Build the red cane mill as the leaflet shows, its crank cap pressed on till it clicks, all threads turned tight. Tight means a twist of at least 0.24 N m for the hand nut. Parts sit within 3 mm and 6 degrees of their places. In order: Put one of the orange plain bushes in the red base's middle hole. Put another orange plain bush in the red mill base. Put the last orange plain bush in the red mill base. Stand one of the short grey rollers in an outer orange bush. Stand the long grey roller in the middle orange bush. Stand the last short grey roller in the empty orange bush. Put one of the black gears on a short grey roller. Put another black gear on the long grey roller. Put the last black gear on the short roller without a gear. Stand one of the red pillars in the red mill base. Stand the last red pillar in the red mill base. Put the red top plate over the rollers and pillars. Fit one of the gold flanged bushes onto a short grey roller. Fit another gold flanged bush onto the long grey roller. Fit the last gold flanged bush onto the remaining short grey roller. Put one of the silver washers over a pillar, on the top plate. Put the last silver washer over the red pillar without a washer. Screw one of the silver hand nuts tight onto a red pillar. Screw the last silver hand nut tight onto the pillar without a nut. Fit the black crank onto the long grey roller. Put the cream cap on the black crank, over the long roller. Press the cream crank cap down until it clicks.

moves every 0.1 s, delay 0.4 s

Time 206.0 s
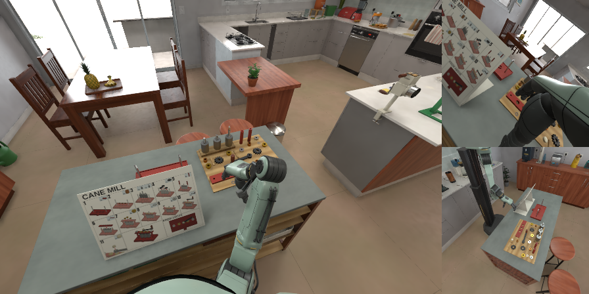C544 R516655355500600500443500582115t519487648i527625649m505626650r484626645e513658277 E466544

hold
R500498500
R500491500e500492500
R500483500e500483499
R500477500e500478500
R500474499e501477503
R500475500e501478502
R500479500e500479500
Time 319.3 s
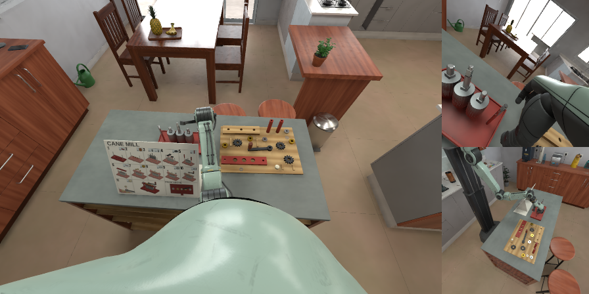C556 R481689409497600500498500600045t520511648i520597645m508552590r486548579e499649296 E511556

R547522500500495501500t500503495
R545523500500495501500
R539523500500496500500
R531521500500497500500
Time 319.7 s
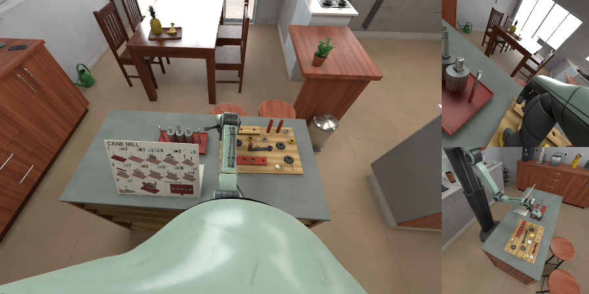C556 R502697410495600499489500599039t520515642i520594639m508552590r486548579e509649295 E511556

R518517500
R506513499
R501506500
R500502500
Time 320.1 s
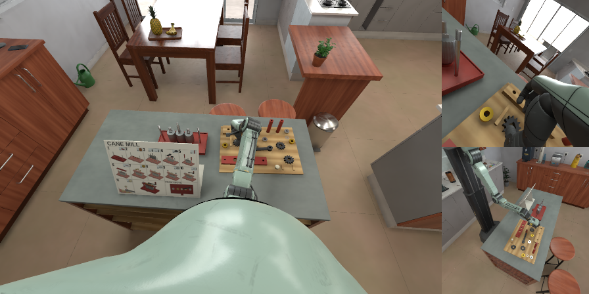C556 R523709410493600498480500598036t520518637i520594639m508552590r486548579e519646299 E511556

hold
hold
hold
R499504500
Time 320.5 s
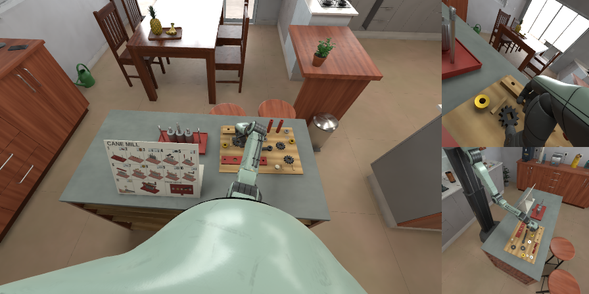C556 R527713410493600498479500598036t520518637i520594639m508552590r486548579e521645300 E511556

R499508499
R499512499
R500513500
R500511500
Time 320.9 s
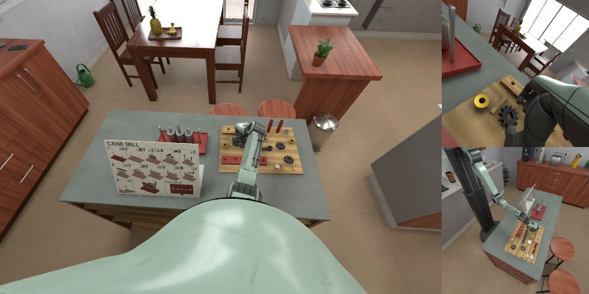C556 R527714410493600498479500598036t520518637i520594639m508552590r486548579e520645300 E511556

R500508500
R500505500
hold
hold
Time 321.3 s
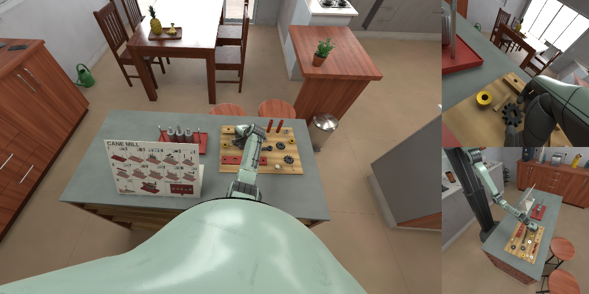C556 R527719410493600498479500598036t520518637i520594639m508552590r486548579e520645301 E511556

R499504499t501503494i501497494
R499506499t502506492i502494492
R500505500t502509493i502491493
R500502500t501510497i499501501
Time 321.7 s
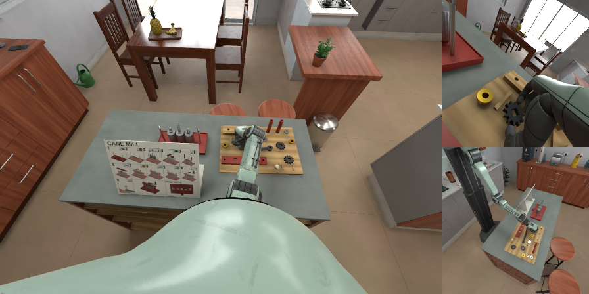C556 R527720410493600499479500598036t520518637i520595639m508552590r486548579e521644302 E511556

R500501500t499501502i500497500m500500499
Rt500510500i502487496m500500497r500501497
Rt502518496i504477491m500500496r500500496
Rt502522494i504477491m500500496
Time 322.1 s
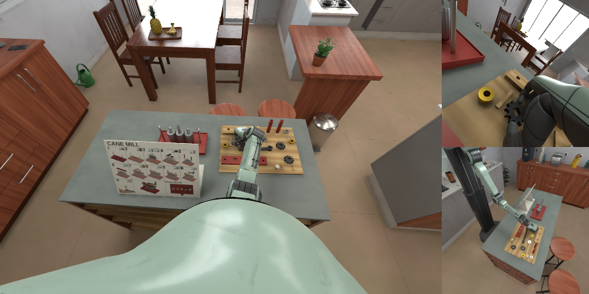C556 R527722410493600498479500598027t522524629i522589631m508552590r486548579e521644301 E511556

Rt502523492i504478490m500500496r500500497
Rm500500496r500500497
R500500499m500500496r500501497
R499496499t502523493m500500496r500501497
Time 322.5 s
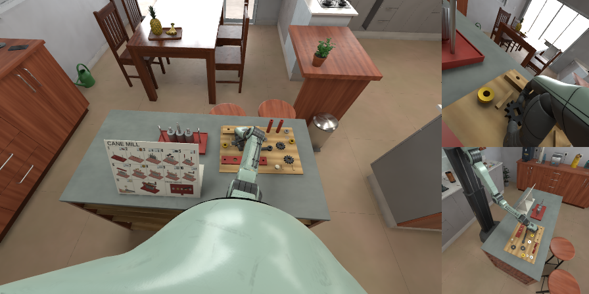C556 R527722410493600499479500598027t521524631i522588632m508553586r486548576e521644302 E511556

R498489500
R491477501501498500500m500500497r500501497
R482469500500496500500
R473463501500495500500t502523492m500501497r500501498
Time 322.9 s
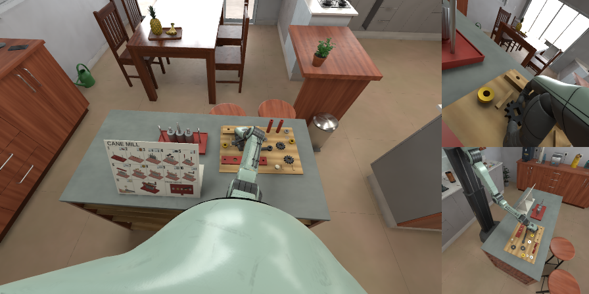C556 R527722410493600498479500598027t521525631i522588632m508553581r486549572e520644301 E511556

R465461501500494500500
R461462501499493500500r500502498
R459463501499493500500
R458464502500493501500
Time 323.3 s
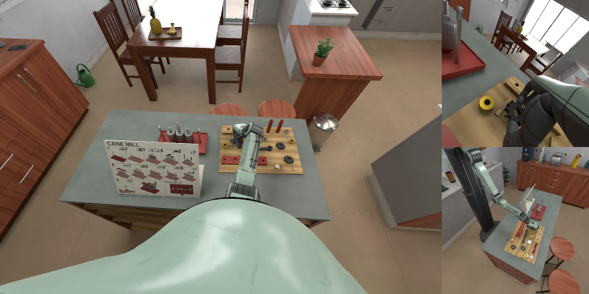C556 R522713410493600499477500597027t521525631i522588632m508553578r486550569e518646299 E511556

R457465502500492501500
R456466501499492500500
R455468501499493500500
R454470502500493501500
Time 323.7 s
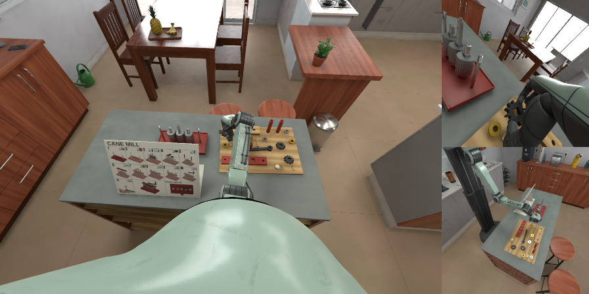C556 R504694410494600498466500594027t521525631i522588632m508554576r486552567e512646299 E511556

R453471501500493501500
R453473500500493501500
R452475501500493501500
R450479501500492500500
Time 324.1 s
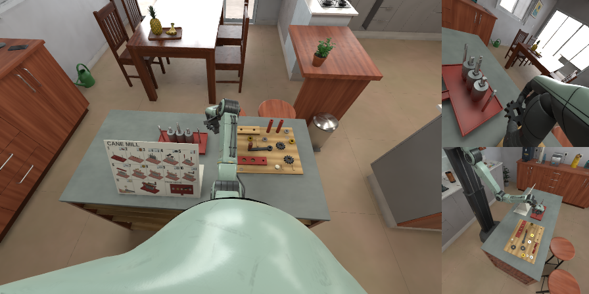C556 R484680410495600497456500590027t521525631i522588632m508554576r486552567e505644304 E511556

R449483501500492500500
R448491501500493501500
R449500501500493501500
R456515501500494500500
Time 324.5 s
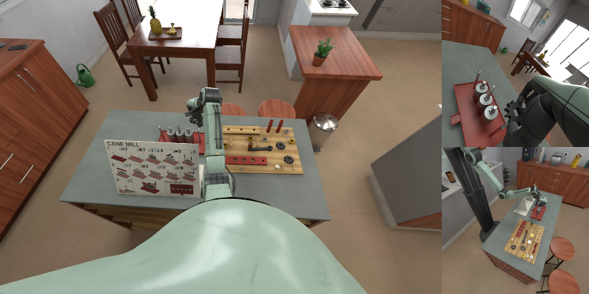C556 R462668410494600497446500584027t521525631i522588632m508554576r486552567e496639309 E511556

R466527501500494500500
R480535500500496501500
R491535500501498501500
R498527500
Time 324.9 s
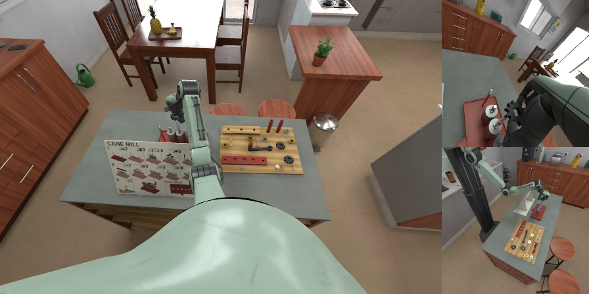C556 R440667410495600496437500577027t522525631i522588632m508554576r486552567e487634313 E511556

R501516500
R501508500
R501505500
hold
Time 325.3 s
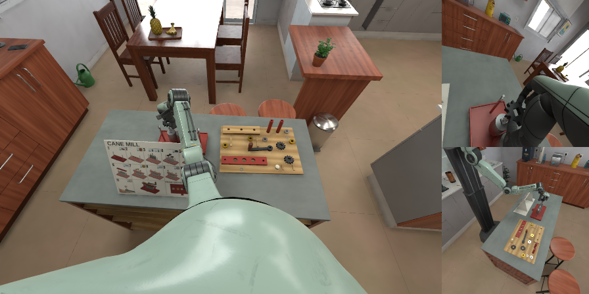C556 R431681410496600495433501574027t522525631i522588632m508554576r486552567e484634312 E511556

hold
hold
R500502500499500500500i504479491
R500505500498500499500
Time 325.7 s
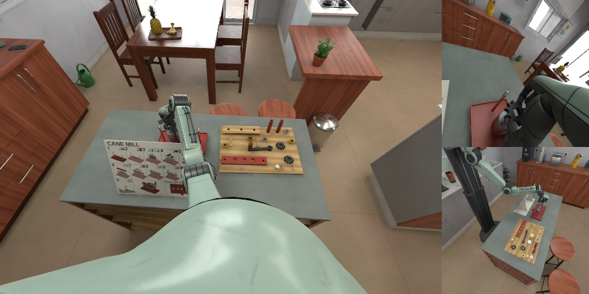C556 R431685410495600495433500574027t522525631i522588632m508554576r486552567e485634312 E511556

R500509500
R500512500
R500514500
R500512500
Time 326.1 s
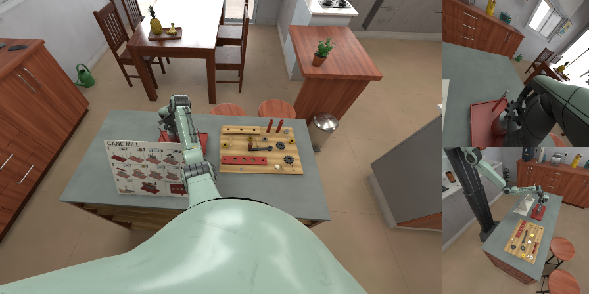C556 R431686410495600494433501574027t521525631i522588632m508554576r486552567e485634312 E511556

R500508499
R500504500
R500502500
hold
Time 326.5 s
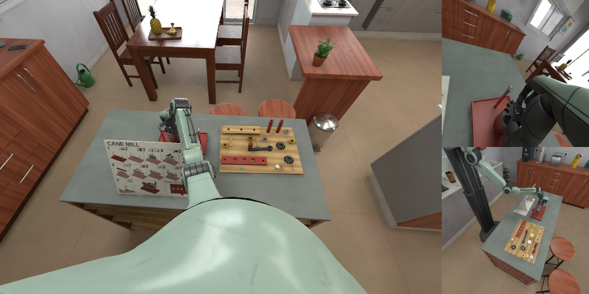C556 R431692410496600494433502574027t521525631i522588632m508554576r486552567e484633313 E511556

R500500500500499500500
R500500500500498500500
hold
R501499499500501500500
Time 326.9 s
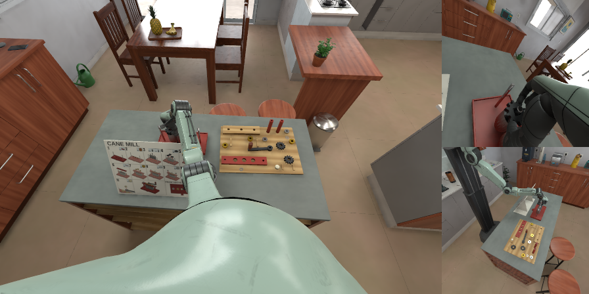C556 R431693410496600494433502574027t521525631i522588632m508554576r486552567e484633313 E511556

R501500499500503500500
R500500500500503500500
R500499500500500500500
R500500500
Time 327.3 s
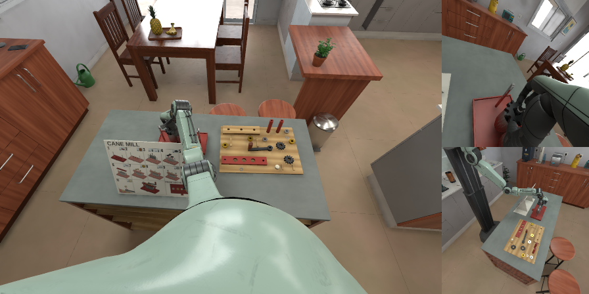C556 R431694410496600494432502573027t521525631i522588632m508554576r486552567e484633313 E511556

R500502501500499500500
R500505500
R500505499
R500505499t502524491i503479492
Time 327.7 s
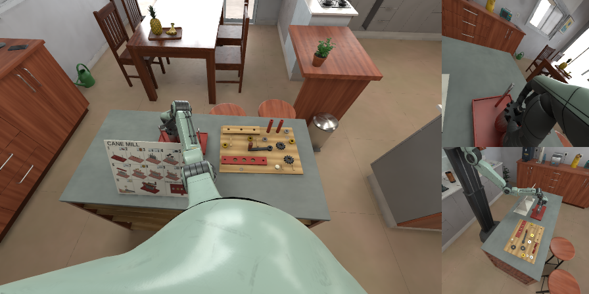C556 R431694410496600494433502574027t521525631i522588632m508554576r486552567e484634313 E511556

hold
hold
hold
Rt501512496i502489496
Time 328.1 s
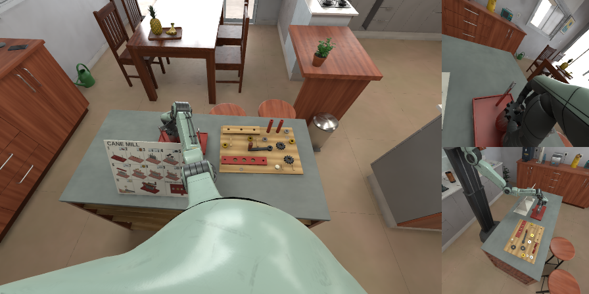C556 R431696410496600494433502574027t521525631i522588632m508554576r486552567e484633313 E511556

Rt500499500i500499500
Rt500499501i500500501
Rt499499502i500501502
Rt498500502i499501503
Rt498500503i499501504
Rt498500503i499501503
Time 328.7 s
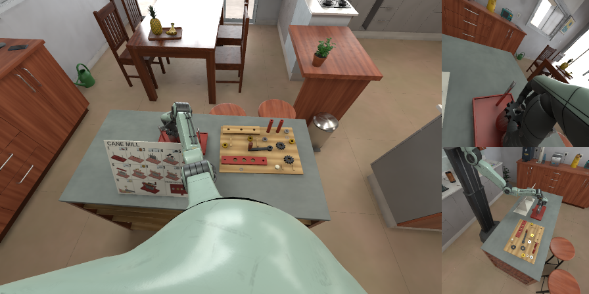C556 R431696410496600494433502574027t521524631i522588632m508554576r486552567e484633313 E511556

Rt498500502i500501502
Rt498500502i500500501
hold
Rt500500501i500499499
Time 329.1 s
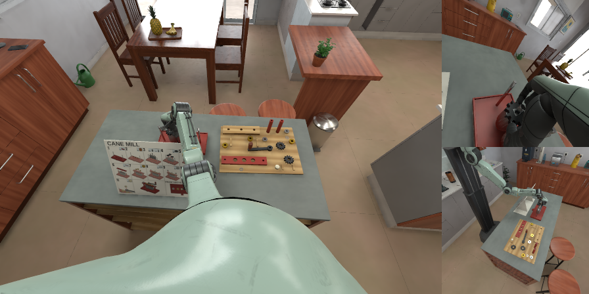C556 R431696410496600494433502574031t519522635i521591637m508554576r486552567e484633313 E511556

Rt502500500
Rt503500500
R500497500t502499501i500500502
R501492500
R502482500
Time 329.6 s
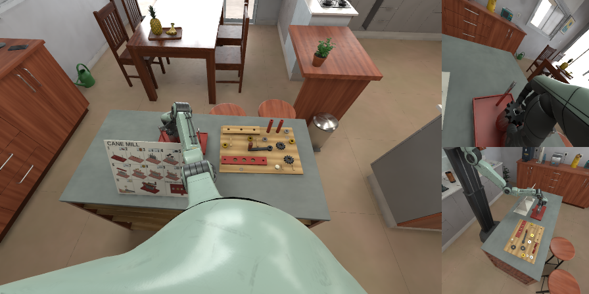C556 R431696410496600494433502574031t518522637i521591637m508554576r486552567e484633313 E511556

R503471500500501500500
R510463499500504500500t500499500i500501500m500499503r500499502
R521461498500509500500t499498499i499502499m500499507r500498506
R533466498500512500500i499503500m500500507r500499506
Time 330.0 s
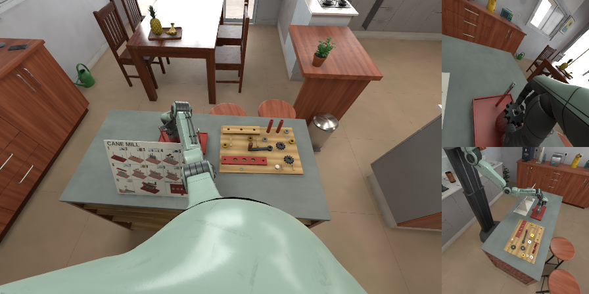C556 R432694410496600494433502574032t521521638i521591639m508554576r486552567e484634313 E511556

R543474498500513500500t500498499m500500507r500499506
R549485498499513500500m500500507r500499506
R550492498499513500500t500499500i500501500r500498505
R551498498499514500500m500500503r500499504
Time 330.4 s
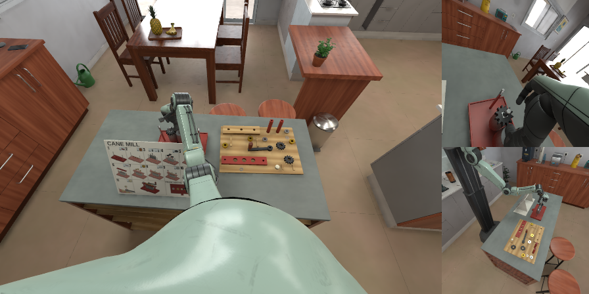C556 R438678410495600495440501580034t520520638i520592638m508553581r486550571e488637310 E511556

R552501498500514500500
R552504498500513499500
R551506497499513499500
R551508497499513499500
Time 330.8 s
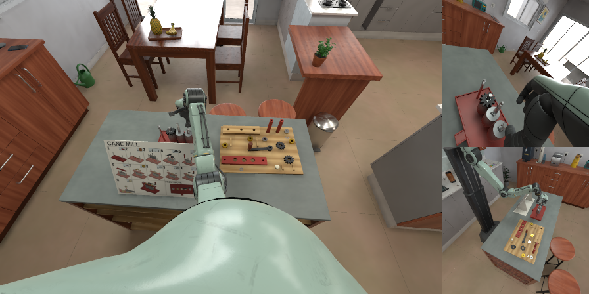C556 R459671409493600496458500591036t520518637i520594639m508553589r486549578e496642305 E511556

R551510498500513499500
R550510498500514500500
R550512497500514500500
R549512498500513499500
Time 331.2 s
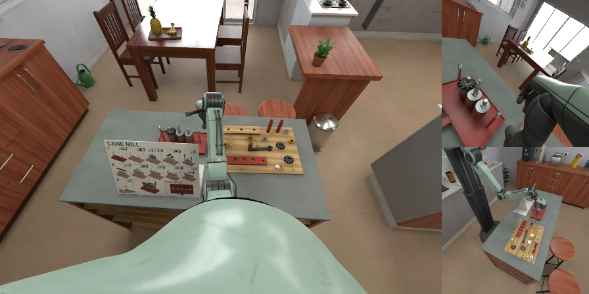C556 R482673409493600497478501597036t520518637i520595639m508553589r486549580e504646301 E511556

R549513498500513499500
R550514498500514499500
R549515498500514499500
R549515498501513499500
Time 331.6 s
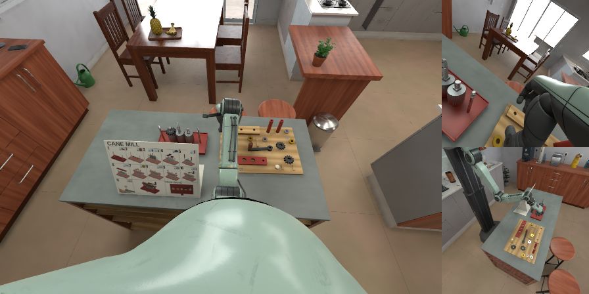C556 R502677408492600499496501600036t520518637i520595639m508553589r486549580e509648298 E511556

R548516498501513499500
R548516498500513499500
R548517498500513499500
R548518498500514499500
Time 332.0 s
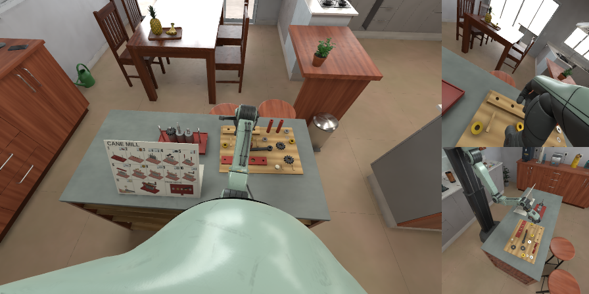C556 R527684408492600501520501598036t520518637i520595639m508553589r486549580e516649295 E511556

R547518497501514499500
R547518497501514499500
R546519498500513499500
R547520499500513499500
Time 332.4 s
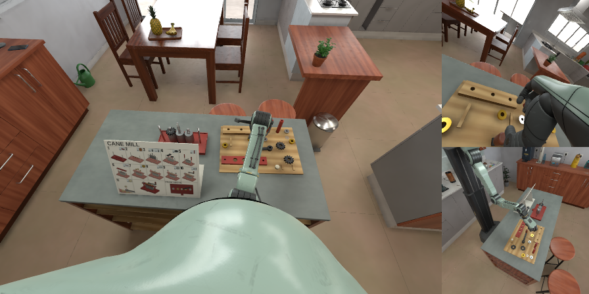C556 R549692407493600502539501592036t520518637i520595639m508553589r486549580e522648295 E511556

R546522498500513499500
R542521498501511499500
R537520499501506499500
R526517499
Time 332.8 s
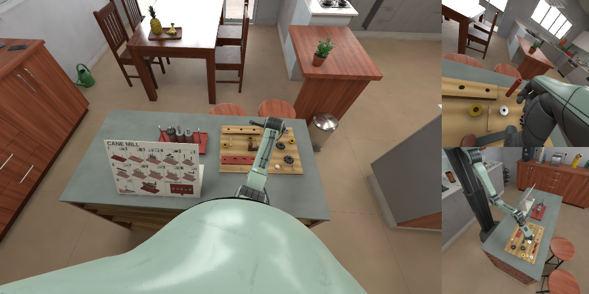C556 R570700407494600503557501582036t520518637i520595639m508553589r486549580e529644298 E511556

R513513500
R504509500
R500505500
R499501501
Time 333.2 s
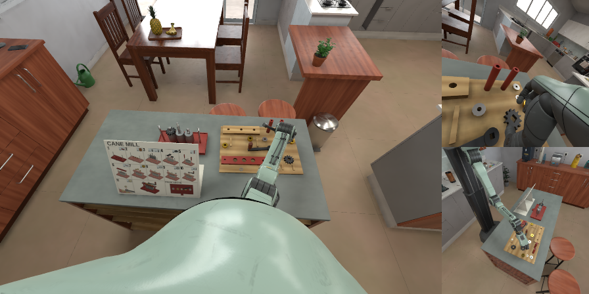C556 R588710406494600505567500574036t520518637i520595639m508553589r486549580e536639303 E511556

hold
hold
hold
R500504499
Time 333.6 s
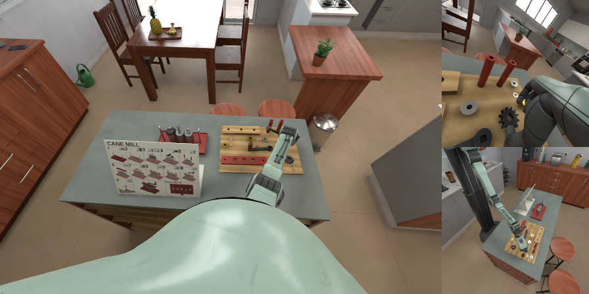C556 R590713406495600505567500574036t520518637i520595639m508553589r486549580e537638304 E511556

R500509499
R500512499
R500513500
R500511500
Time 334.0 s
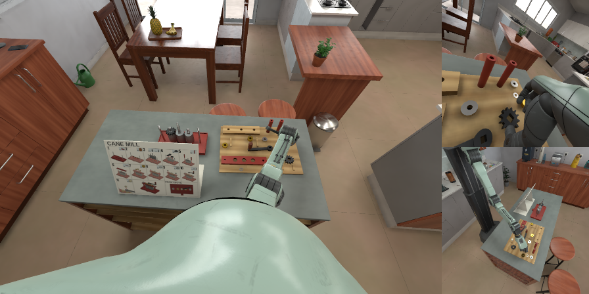C556 R590713406495600505567500574036t520518637i520595639m508553589r486549580e537638304 E511556

R500508500
R499505499
hold
hold
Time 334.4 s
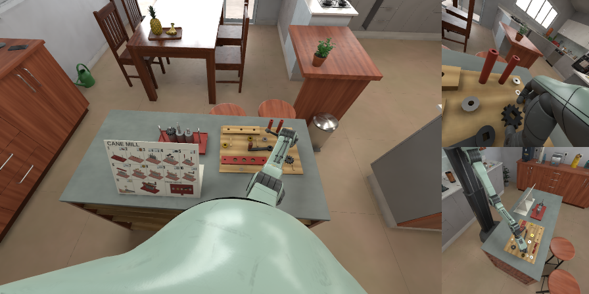C556 R590719406495600505567500574036t520518637i520595639m508553589r486549580e538636305 E511556

hold
R500504500t501503494i501497494
R500506500t502506492i502493492
R500506500t502509494i502491494
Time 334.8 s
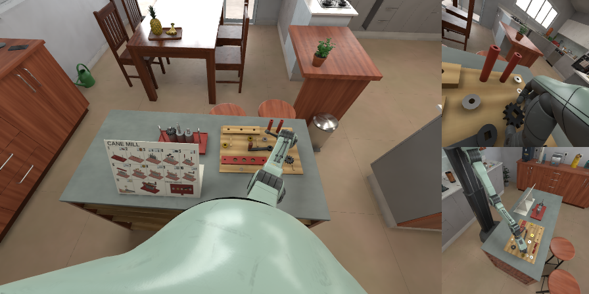C556 R590720406495600505567500574036t520518637i520595639m508553589r486549580e538636306 E511556

Rt500503500i501491498
R500501500i500497500
Rt501512499i502489497m500500497r500500497
Rt502522495i503482493m500500496
Rt502524494i504479491m500500496r500500496
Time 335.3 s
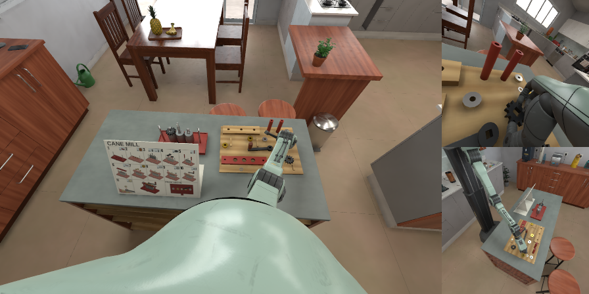C556 R590722406495600505567500574028t522524630i522588632m508553589r486549580e538635306 E511556

Rt502524492i504479490m500500496r500500497
Rm500500496r500500497
R500501500m500500496r500500497
R500496500m500500496r500501497
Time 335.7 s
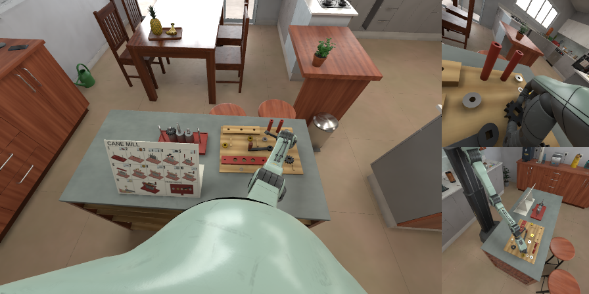C556 R590722406495600505567500574027t522524631i522587632m508553586r486549577e539635307 E511556

R497490500m500500496r500501497
R487482501500498500500
R476477501500496500500m500501497r500501497
R465476501500492500500
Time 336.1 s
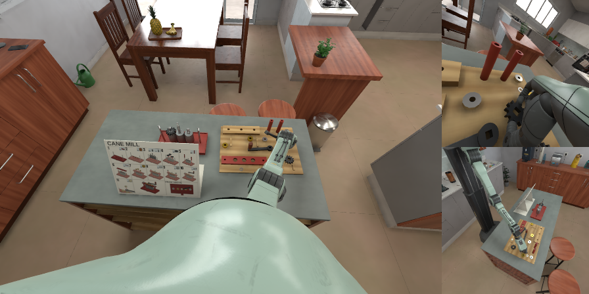C556 R590722406495600505567500574027t522524631i522588632m508553581r486549573e538635306 E511556

R456476502500489500500
R453478502500487500500r500501499
R452479503500487500500
R451478502500487501500
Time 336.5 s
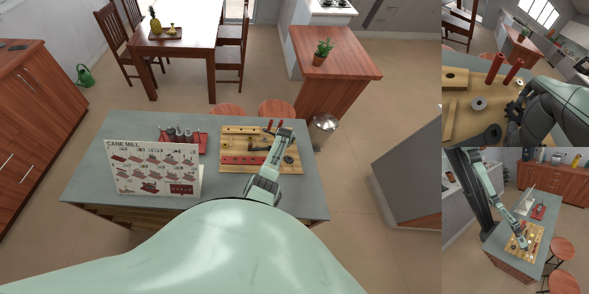C556 R583714406495600505564500577027t522524631i522588632m508553577r486550569e532642300 E511556

R450479502499487501500
R450481503499486501500
R450482503500486501500
R450483503500487501500
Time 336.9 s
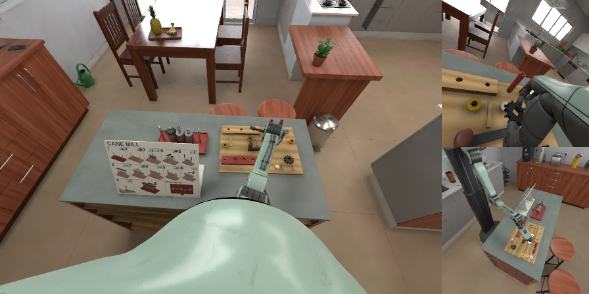C556 R562704407495600504548499588027t522524631i522588632m508554576r486551568e523648294 E511556

R450483503500487501500
R450483503500487501500
R449484503499487501500
R449484503499487501500
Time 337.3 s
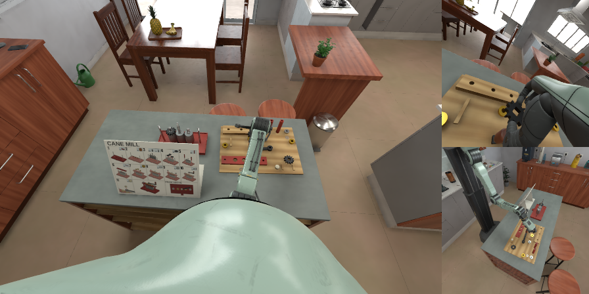C556 R542696407494600503531499595027t522524631i522588632m508554576r486552568e519650293 E511556

R450484503500487501500
R450485503500487501500
R450485502500487500500
R450485502500487500500
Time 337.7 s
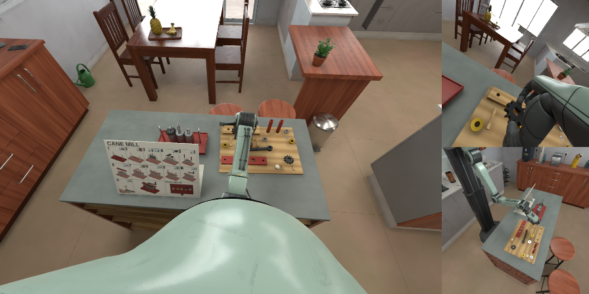C556 R517688408494600501510500600027t522524631i522588632m508554576r486552568e511650294 E511556

R449486502500487501500
R449486503500487501500
R449487503500487501500
R449486503500487501500
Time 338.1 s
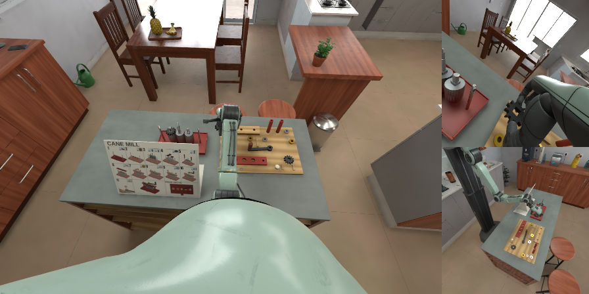C556 R495682408494600500490500599027t522524631i522588632m508554576r486552568e505648297 E511556

R450487502500488501500
R451489502500489500500
R453490502500490500500
R460493501500493501500
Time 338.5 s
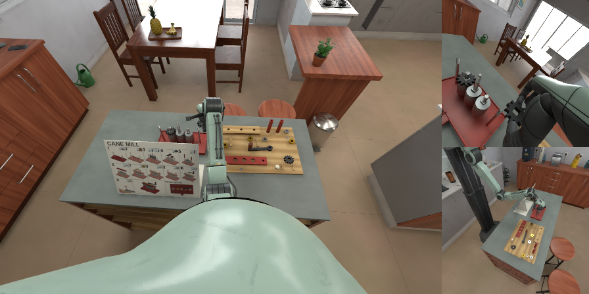C556 R475677409494600499472500596027t522524631i522588632m508554576r486552568e500646301 E511556

R470497501
R483503501
R494506500
R500505499
